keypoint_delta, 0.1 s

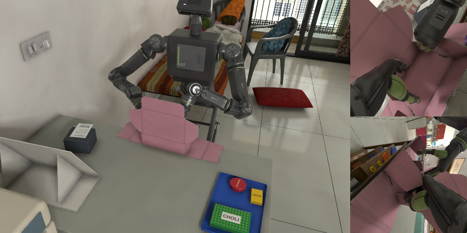R -122 882 1199, -15 72 -68, 96 -7 -29, 0, tips 15 41 123, 17 52 124, 7 45 63, -10 43 56, -22 42 51. L 23 853 1187, 1 100 -7, 74 4 67, 87, tips 15 3 125, 21 -100 126, 4 -99 125, -12 -99 122, -27 -96 107. Base. Camera 1703, 1 55 84, 100 -3 0

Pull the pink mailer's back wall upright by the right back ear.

R501504499498502502498503502t505520491i505477488m500500500r500500500l500500500 L514476509499501463492495507t500497500i500504501m500506501r500504500l499501501 B500500500
